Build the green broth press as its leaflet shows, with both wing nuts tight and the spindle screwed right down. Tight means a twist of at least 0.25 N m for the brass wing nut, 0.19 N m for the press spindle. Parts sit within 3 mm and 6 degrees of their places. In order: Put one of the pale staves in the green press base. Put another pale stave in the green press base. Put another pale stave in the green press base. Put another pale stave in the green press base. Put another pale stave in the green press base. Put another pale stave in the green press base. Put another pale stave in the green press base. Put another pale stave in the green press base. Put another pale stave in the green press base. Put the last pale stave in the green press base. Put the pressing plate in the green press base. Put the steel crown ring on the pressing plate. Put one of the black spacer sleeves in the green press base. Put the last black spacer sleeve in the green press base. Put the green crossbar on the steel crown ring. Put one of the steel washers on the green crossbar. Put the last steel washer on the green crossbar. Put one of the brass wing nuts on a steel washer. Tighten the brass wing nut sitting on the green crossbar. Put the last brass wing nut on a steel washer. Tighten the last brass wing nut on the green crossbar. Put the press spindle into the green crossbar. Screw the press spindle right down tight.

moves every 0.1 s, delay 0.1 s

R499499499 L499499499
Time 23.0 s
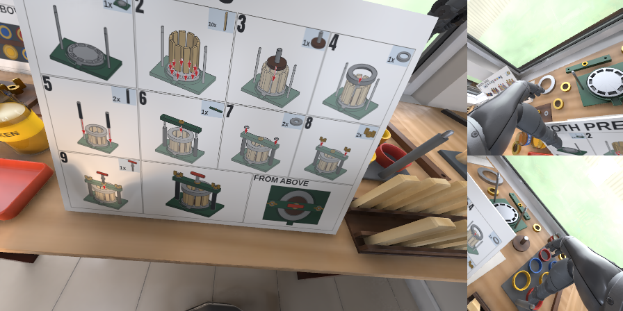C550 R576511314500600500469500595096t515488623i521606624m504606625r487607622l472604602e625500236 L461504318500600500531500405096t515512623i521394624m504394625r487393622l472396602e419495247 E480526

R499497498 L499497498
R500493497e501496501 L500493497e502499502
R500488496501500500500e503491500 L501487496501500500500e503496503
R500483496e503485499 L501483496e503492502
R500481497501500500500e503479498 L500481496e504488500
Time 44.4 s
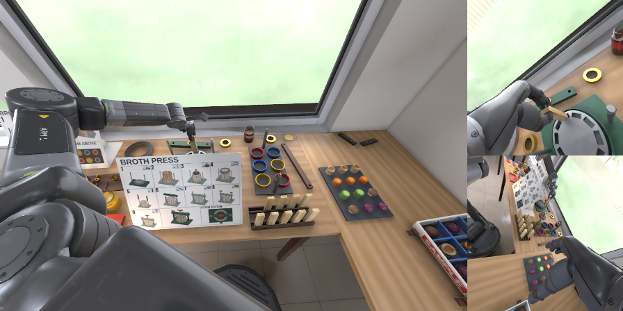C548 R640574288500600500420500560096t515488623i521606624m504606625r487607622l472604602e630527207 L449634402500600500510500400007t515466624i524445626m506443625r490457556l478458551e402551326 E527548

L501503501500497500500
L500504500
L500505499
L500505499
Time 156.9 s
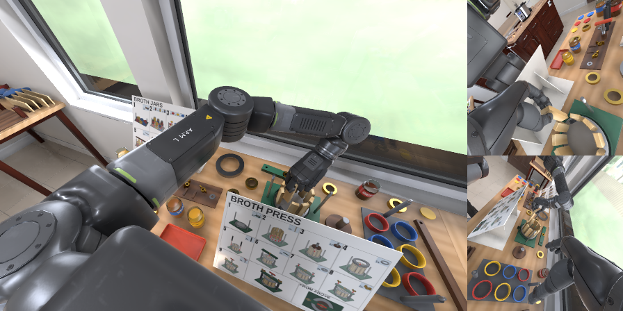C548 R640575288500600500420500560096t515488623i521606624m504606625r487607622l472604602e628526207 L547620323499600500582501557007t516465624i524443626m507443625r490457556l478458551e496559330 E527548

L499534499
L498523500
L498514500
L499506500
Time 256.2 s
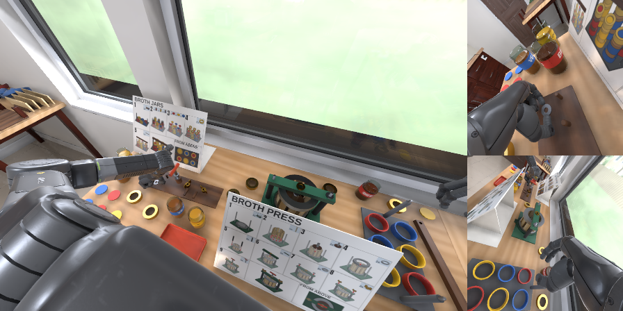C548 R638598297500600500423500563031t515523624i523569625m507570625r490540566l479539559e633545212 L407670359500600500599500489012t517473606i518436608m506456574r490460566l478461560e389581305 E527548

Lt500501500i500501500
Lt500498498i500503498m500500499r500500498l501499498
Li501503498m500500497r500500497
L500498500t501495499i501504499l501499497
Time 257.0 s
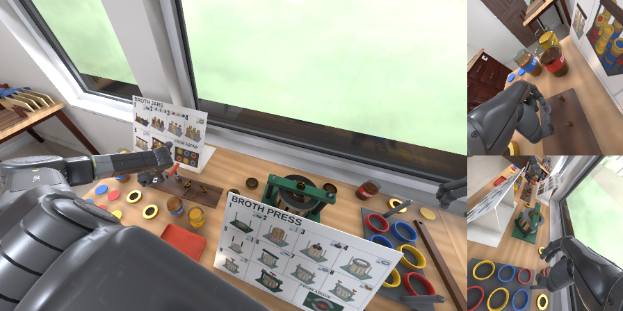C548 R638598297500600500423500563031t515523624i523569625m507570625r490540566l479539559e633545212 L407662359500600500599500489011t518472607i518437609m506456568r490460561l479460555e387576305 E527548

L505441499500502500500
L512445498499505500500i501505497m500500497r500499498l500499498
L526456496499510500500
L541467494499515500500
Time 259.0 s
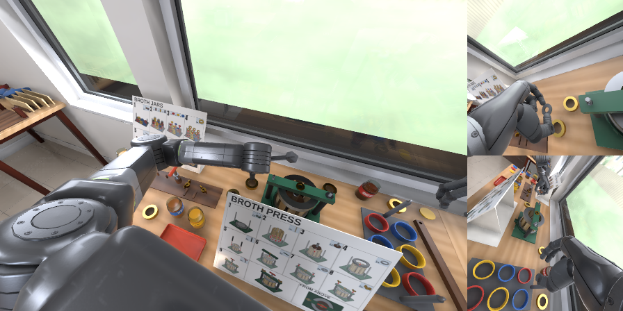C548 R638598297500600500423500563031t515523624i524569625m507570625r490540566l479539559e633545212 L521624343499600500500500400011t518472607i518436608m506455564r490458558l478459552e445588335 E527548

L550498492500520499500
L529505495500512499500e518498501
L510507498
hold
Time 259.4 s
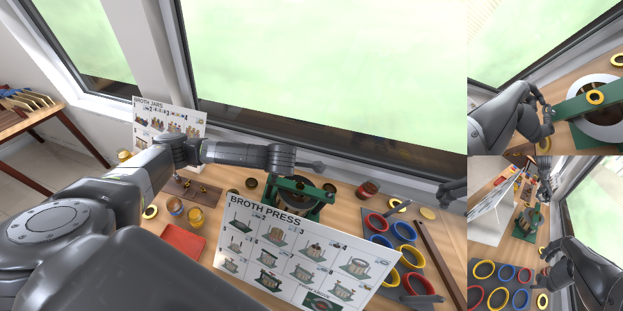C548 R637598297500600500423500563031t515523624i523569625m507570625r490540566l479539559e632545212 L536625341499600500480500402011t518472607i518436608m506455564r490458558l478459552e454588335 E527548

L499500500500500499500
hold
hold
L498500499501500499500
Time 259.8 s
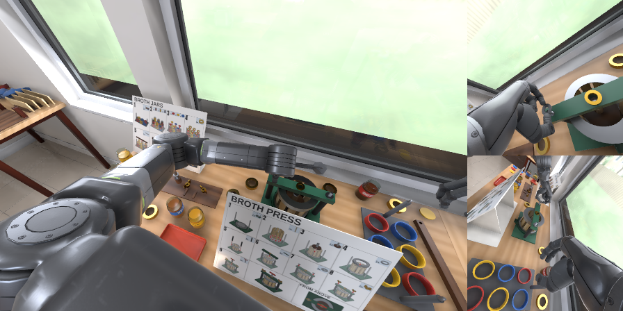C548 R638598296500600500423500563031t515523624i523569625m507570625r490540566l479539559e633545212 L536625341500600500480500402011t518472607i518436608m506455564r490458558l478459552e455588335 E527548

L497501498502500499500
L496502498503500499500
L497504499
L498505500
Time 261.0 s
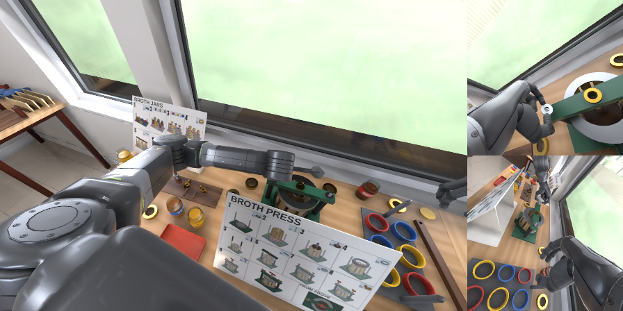C548 R637598297500600500423500563031t515523624i523569625m507570625r490540566l479539559e633545212 L536627341501600503480503402011t518471607i518436608m506455564r490458558l478459552e454589335 E527548

L498497500
L498494500
L498492499
L499493499
L499495499
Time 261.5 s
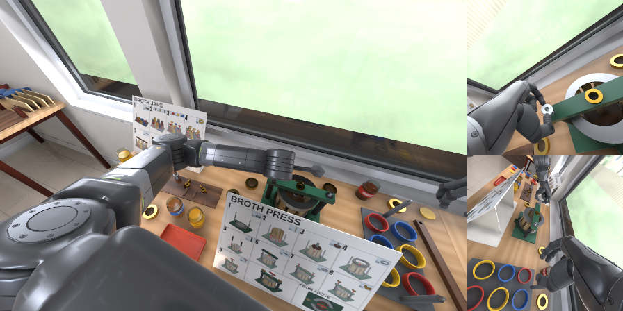C548 R637598297500600500423500563031t515523624i523569625m507570625r490540566l479539559e633545212 L535625341501600503480503402011t518471607i518436608m506455564r490458558l478459552e454588335 E527548

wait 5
L498499500
hold
Lt498498499
L498499499
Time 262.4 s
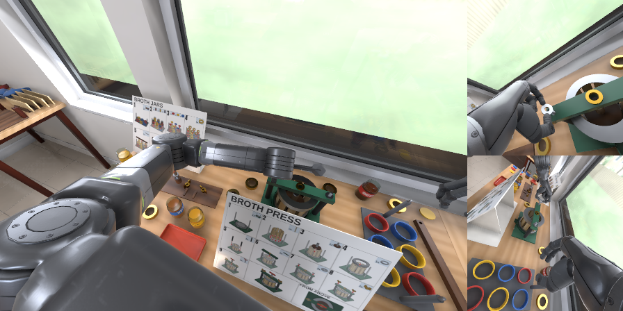C548 R637598297500600500423500563031t515523624i523569625m507570625r490540566l479539559e633545212 L535625341501600503480503402011t518471607i518436608m506455564r490458558l478459552e454588335 E527548

hold
hold
L498500500500500499500
L498500500500500498500
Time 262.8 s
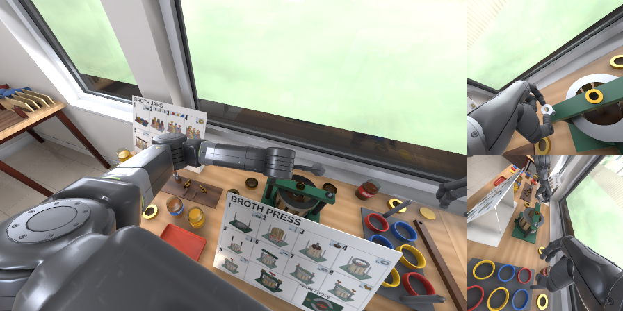C548 R637598297500600500423500563031t515523624i523569625m507570625r490540566l479539559e633545212 L535625341501600503480503402011t517471607i518436608m506455564r490458558l478459552e453588335 E527548

L498499500499500495500
L498499500498500492500
L498500500498500490500
L498500499498500489500
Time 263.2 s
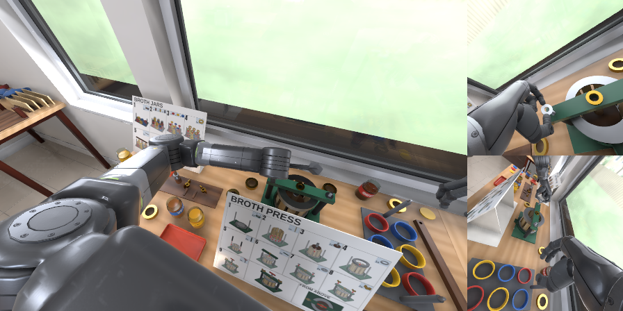C548 R637598297500600500423500563031t515523624i523569625m507570625r490540566l479539559e633545212 L535625341508600501480503402011t517471607i518436608m506455564r490458558l478459552e449590334 E527548

L497500499498500488500
L497501500498500488500
L497501500497500488500
L498500500497500488500
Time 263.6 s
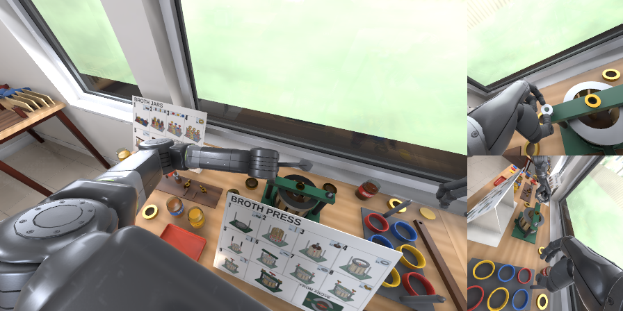C548 R638598297500600500423500563031t515523624i523569625m507570625r490540566l479539559e633545212 L535625341524597499481503402011t517471607i518436608m506455564r490458558l478459552e441592332 E527548

L498501500497500487500e479503494
L498501500498500487500
L497501499498500488500t501498498
L497501499498500488500
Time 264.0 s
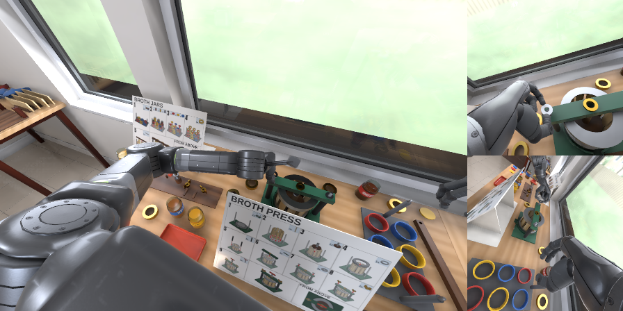C548 R638598297500600500423500563031t515523624i523569625m507570625r490540566l479539559e633545212 L536626341540592495482503402011t517471607i518436608m506455564r490458558l478459552e433594329 E527548

L498501499498500488500
L498501500497500488500
L498501500497500489500
L497502500498500491500
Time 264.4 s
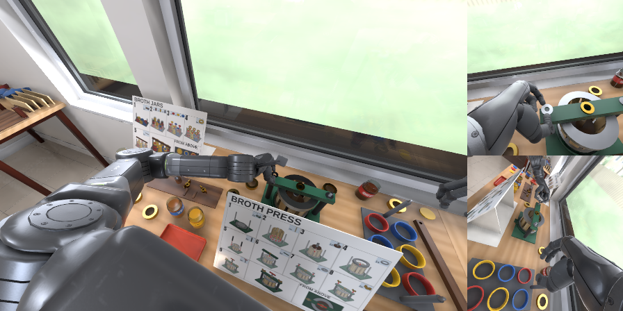C548 R638598297500600500423500563031t515523624i523569625m507570625r490540566l479539559e633545212 L536626341553584492482502402011t518471607i518436608m506455564r490458558l478459552e426596326 E527548

L498503500499500493500
L498504499
L499504500500500498500
L499505499
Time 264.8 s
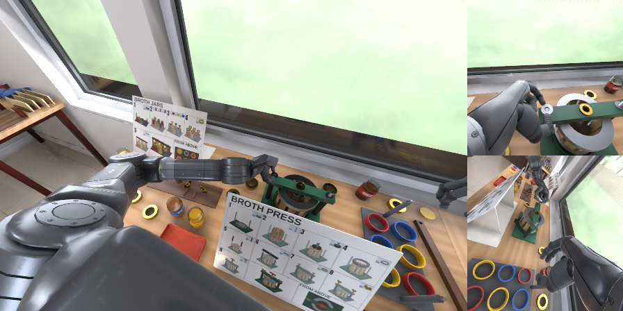C548 R638598297500600500423500563031t515523624i523569625m507570625r490540566l479539559e633545212 L536628341560580491482502402011t518471607i518436608m506455564r490458558l478459552e424597324 E527548

L499506500
L499506500
L499505500
L499505499
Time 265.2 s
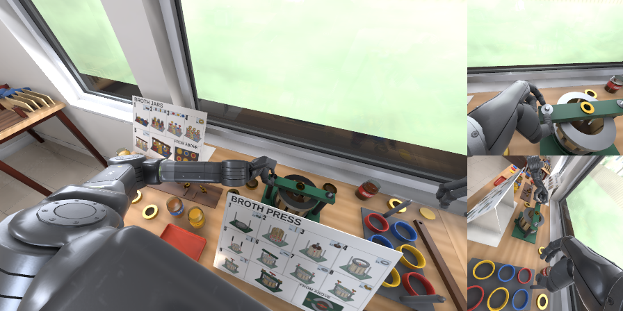C548 R638598297500600500423500563031t515523624i523569625m507570625r490540566l479539559e633545212 L536630341560580491482502402011t518471607i518436608m506455564r490458558l478459552e423598323 E527548

L499504499
L499504499
L499503499
L498502500e500498501
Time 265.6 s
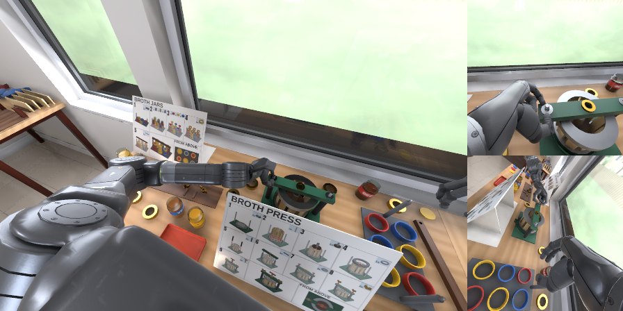C548 R638598297500600500423500563031t515523624i523569625m507570625r490540566l479539559e633545212 L536632340560579491482502402011t518471607i518436608m506455564r490458558l478459552e423599322 E527548

L499499500
hold
L499499500
hold
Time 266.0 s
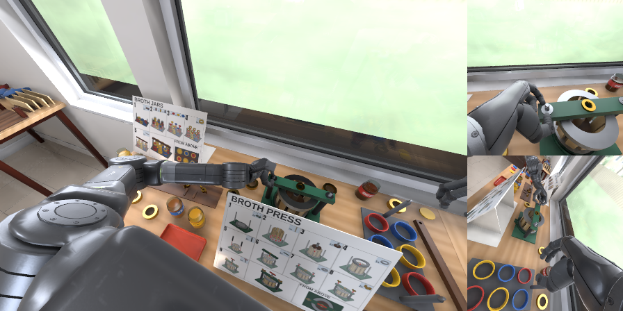C548 R638598297500600500423500563031t515523624i523569625m507570625r490540566l479539559e633545212 L536632340560580491482502402011t519471606i518436608m506455564r490458558l478459552e424598323 E527548

hold
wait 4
L498500500
L498501500
L499502500t498498499
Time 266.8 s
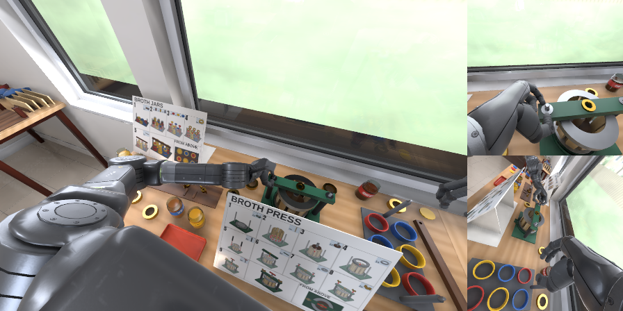C548 R638598297500600500423500563031t515523624i523569625m507570625r490540566l479539559e633545212 L536632341560579491482502402011t519471606i518436608m506455564r490458558l478459552e423598323 E527548

hold
hold
L499499500
hold
hold
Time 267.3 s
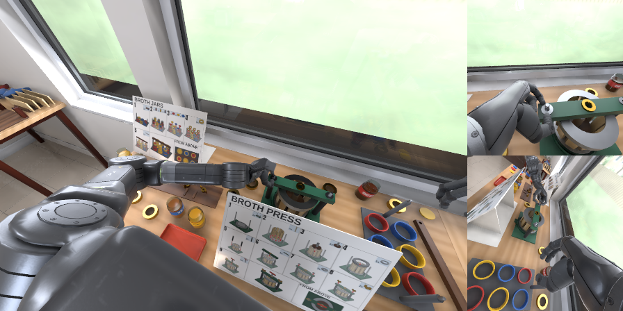C548 R638598297500600500423500563031t515523624i523569625m507570625r490540566l479539559e633545212 L536632341560580491482502402011t518471607i518436608m506455564r490458558l478459552e424598323 E527548

hold
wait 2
Lt498500499i500505498m500500501
L498500500i500504499m500501502r500500501l501500501
L498501500m500501503r500500502l501500502
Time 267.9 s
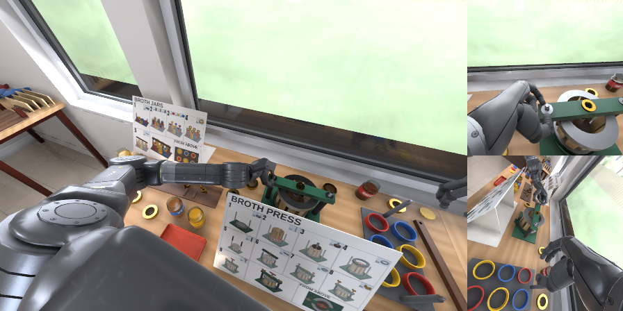C548 R638598297500600500423500563031t515523624i523569625m507570625r490540566l479539559e633545212 L536632341560580491482502402011t518472607i518437608m506455565r490458558l478459552e424598323 E527548

L498502499i501504498
Lt499498499
L499503499i501505498
L499503500t498497499m500500499r500500499l500500499
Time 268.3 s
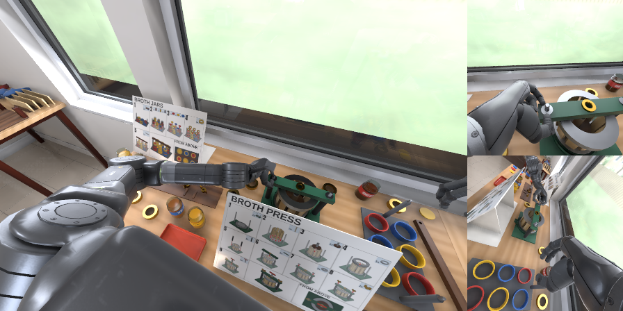C548 R638598297500600500423500563031t515523624i523569625m507570625r490540566l479539559e633545212 L536632341560579491482503402011t518472606i518437608m506456567r490458560l479459554e423599323 E527548

Lt498498499m500499498
Lr500500498
Ll500500499
Lm500500499
L499502500
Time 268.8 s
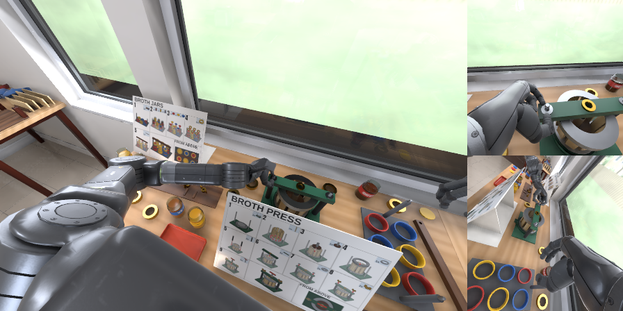C548 R638598297500600500423500563031t515523624i523569625m507570625r490540566l479539559e633545212 L536632341560579491482503402011t518471606i518436608m506455565r490458558l478459552e423599323 E527548

L499501500
L499497500
L498493500
L499489500
L499487499
L499487499
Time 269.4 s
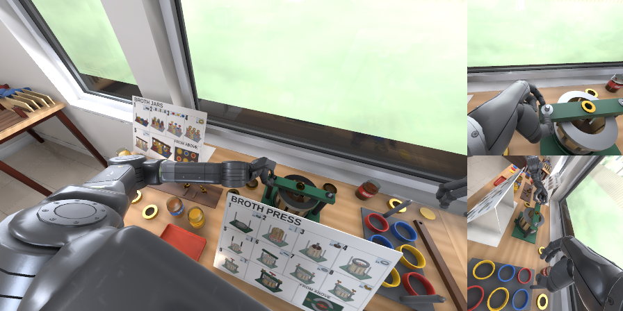C548 R638598297500600500423500563031t515523624i523569625m507570625r490540566l479539559e633545212 L536630341560580491482502402011t517471606i518436608m506455565r490458558l478459552e424598323 E527548

L498489499
L498492500
L499494500
hold
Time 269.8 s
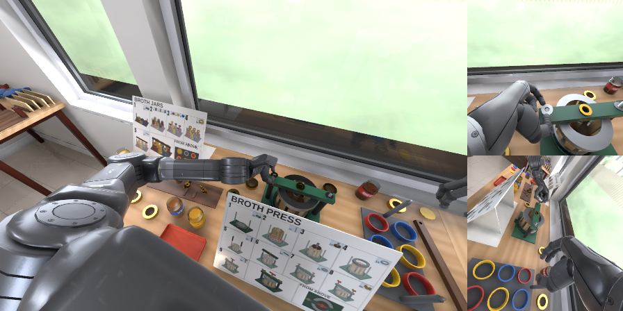C548 R638598297500600500423500563031t515523624i523569625m507570625r490540566l479539559e633545212 L536626341560580491482502402011t517471606i518436608m506455565r490458558l478459552e424597324 E527548

hold
hold
hold
L499500499502500503500
L499501499503500505500
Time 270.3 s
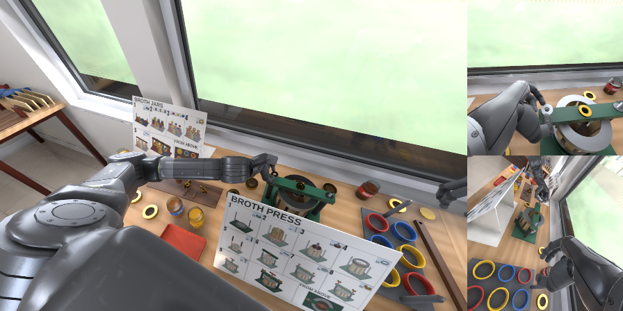C548 R638598297500600500423500563031t515523624i523569625m507570625r490540566l479539559e633545212 L536626341559580491482503402011t517471606i518436608m506455565r490458558l478459552e424597325 E527548

L499503499
L499505499501500502500
L499506499
L499505500
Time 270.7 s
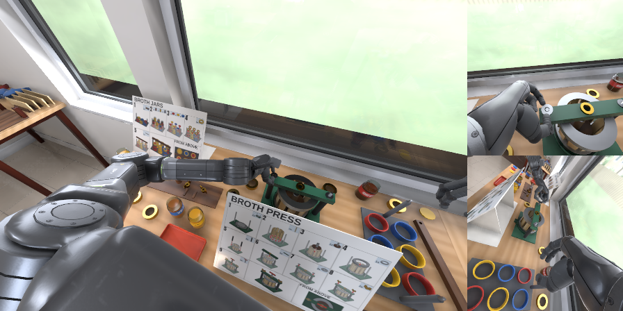C548 R638598297500600500423500563031t515523624i523569625m507570625r490540566l479539559e633545212 L536628340556583493482504402011t517471606i518436608m506455565r490458558l478459552e426597325 E527548

L499505500
L499506500
L498506500
L498506500
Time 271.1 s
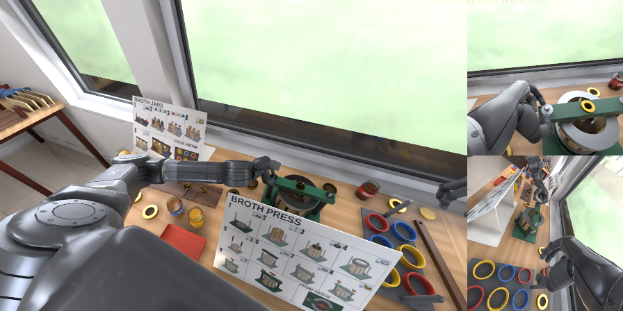C548 R638598297500600500423500563031t515523624i523569625m507570625r490540566l479539559e633545212 L536630341556583493482504402011t517471606i518436608m506455565r490458558l478459552e426598324 E527548

L498505499
L499504499e500499501
hold
L499499500
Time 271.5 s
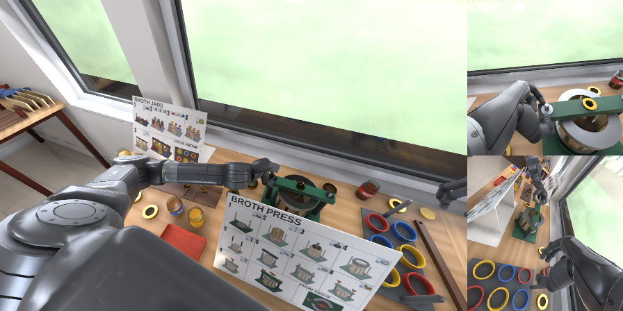C548 R638598297500600500423500563031t515523624i523569625m507570625r490540566l479539559e633545212 L536632341556583493482504402011t517471606i518436608m506455565r490458558l478459552e425598324 E527548

hold
hold
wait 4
Lt500499500i501506497e500503497
L499500500
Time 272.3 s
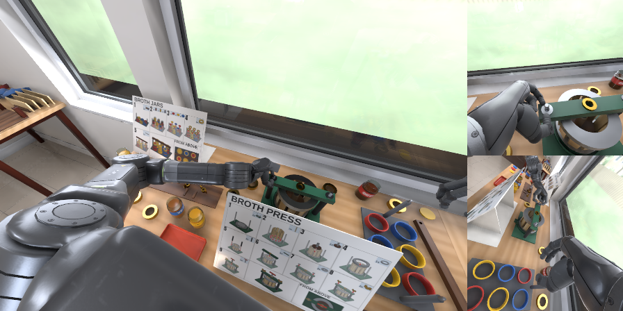C548 R638598297500600500423500563031t515523624i523569625m507570625r490540566l479539559e633545212 L536632341556583493482504402011t517471607i518436608m506455565r490458558l478459552e425598324 E527548

L499501500
L499502500
hold
hold
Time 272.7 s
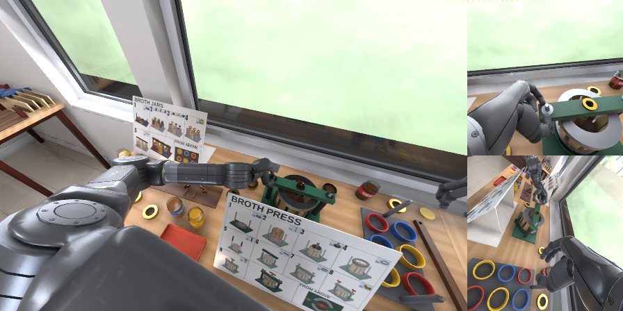C548 R638598297500600500423500563031t515523624i523569625m507570625r490540566l479539559e633545212 L536632341556583493482504402011t518471607i518437608m506455565r490458558l478459552e426599323 E527548

L499503500
hold
L499504500
L499504500
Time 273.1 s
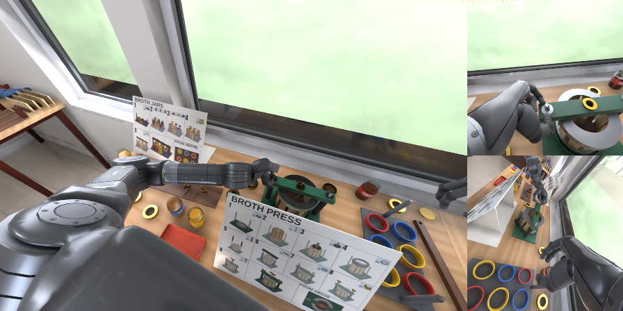C548 R638598297500600500423500563031t515523624i523569625m507570625r490540566l479539559e633545212 L536632341556583493482504402011t518471607i518437608m506455565r490458558l478459552e425599323 E527548

L499505500
hold
hold
L499502500t499499500i501503499
L499500500t499500500i500501500
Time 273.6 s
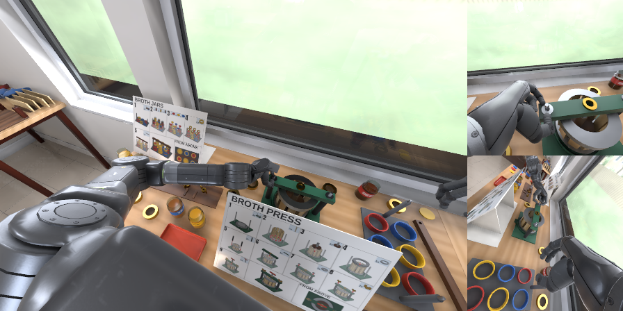C548 R638598297500600500423500563031t515523624i523569625m507570625r490540566l479539559e633545212 L536632341556582493482504402011t519471606i518436608m506455565r490458558l478459552e425599323 E527548

L499499500t500501500i500499500
Lt500502500i500498500
L499496499t500503501i500497500
L499493499t500504501i500497500
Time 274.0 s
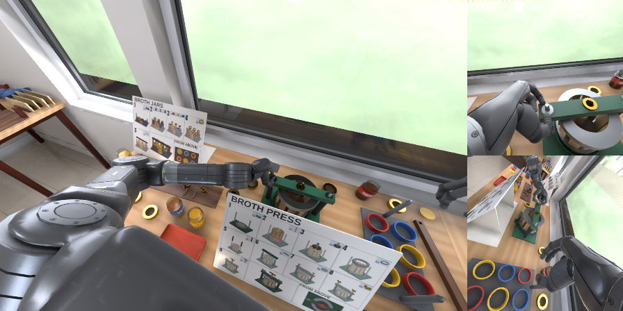C548 R638598297500600500423500563031t515523624i523569625m507570625r490540566l479539559e633545212 L536632341556583493482504402012t518472606i518435608m506455565r490458558l478459552e425599323 E527548

L499486500501500500500t499506500i499494499m500501504r500500502l500501502
L499481500501500502500t499504499m500500506r500500504l501502503
L500479500501500509500m500501507r500501503l501501505
L502480499502500516500t499500500m500500505
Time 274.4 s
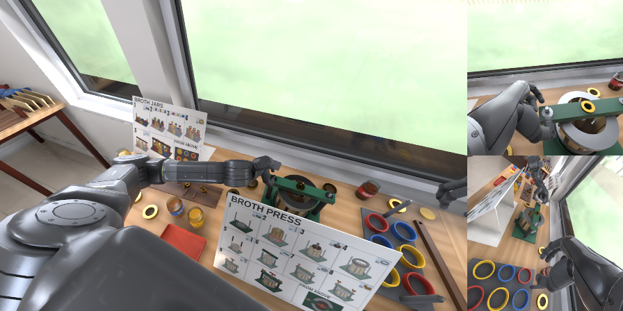C548 R638598297500600500423500563031t515523624i523569625m507570625r490540566l479539559e633545212 L536627341554584494482505402021t518478606i517429608m506456569r490458560l479461555e428597326 E527548

L504482499503499524500m500500503r500500502l500500503e545483524
L504484499503499529500m500500502r500500502
L503486499503499530500l500500502
L502488499503500527500r500500502
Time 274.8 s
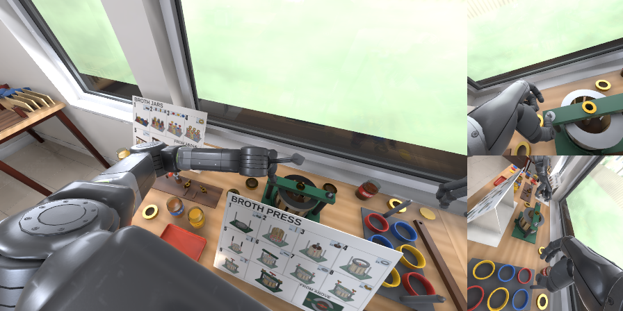C548 R638598297500600500423500563031t515523624i523569625m507570625r490540566l479539559e633545212 L536621340524597497482502402021t517478606i517428607m506456574r490459563l478461559e446590334 E527548

L501492499502500519500
L500494499501500512500r500500502
L499497499501500506500
Lr500501501
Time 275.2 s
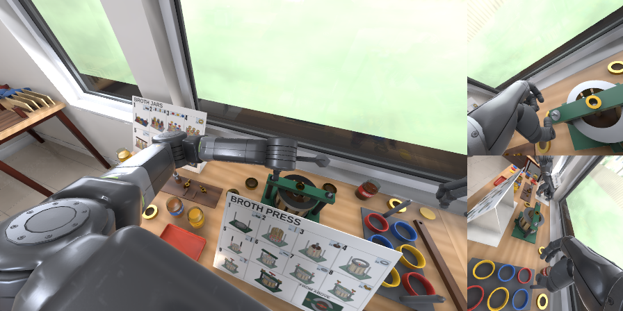C548 R637598297500600500423500563031t515523624i523569625m507570625r490540566l479539559e633545212 L536618340500600500482500402021t517478606i517428607m506456574r490459565l478461560e456586336 E527548

hold
hold
Lt500500501i499499502
Lt501505509i498492511
Lt502517516i498480516
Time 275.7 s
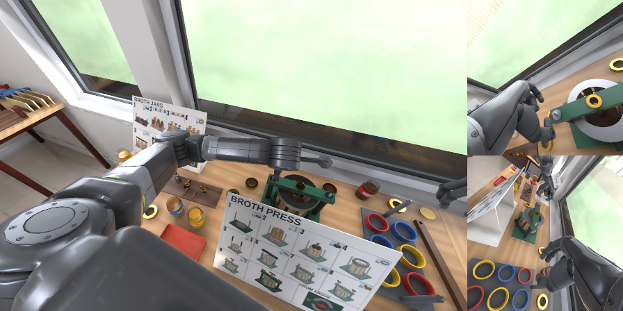C548 R637598297500600500423500563031t515523624i523569625m507570625r490540566l479539559e633545212 L536618340499600500482500402023t517479609i516426612m506456574r490460566l479461560e457586336 E527548

Lt500527515i499474513
Lt500527507i501480505
Lt498516501i501490500
Lt498507499i501494499
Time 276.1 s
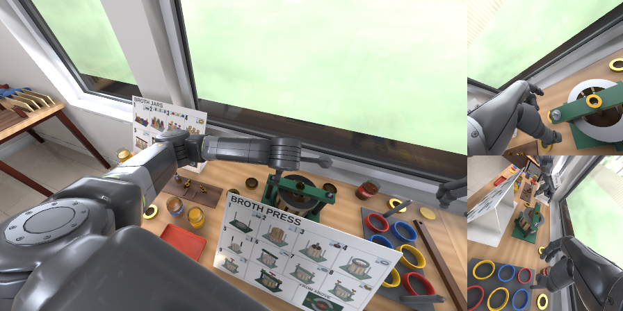C548 R637598297500600500423500563031t515523624i523569625m507570625r490540566l479539559e633545212 L536618340500600500482500402067t517509624i515398625m506456574r490460566l479461560e457586336 E527548

Lt498503499i500496499
hold
hold
Le500490504
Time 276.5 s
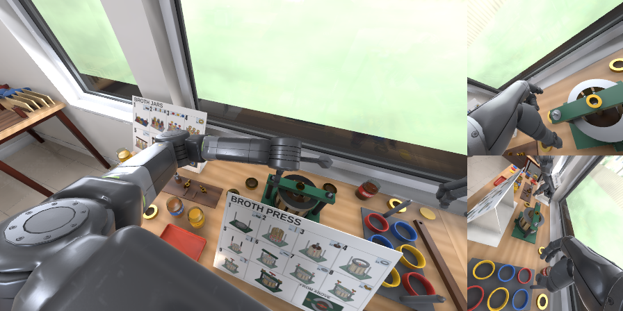C548 R637598297500600500423500563031t515523624i523569625m507570625r490540566l479539559e633545212 L536618340500600500482500402072t515512623i515394624m506456574r490460566l479461560e457586336 E527548

Le499475510
Le500463514
Le502459513
Le503459511
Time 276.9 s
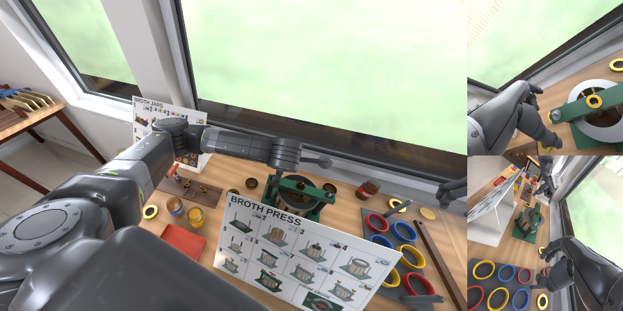C548 R637598296500600500423500563031t515523624i523569625m507570625r490540566l479539559e633545212 L536618340499600501482501402072t515512623i515394624m506456574r490460566l479461560e456574340 E527548

Le504456509
Le507457506
Le507457504
Le511456501
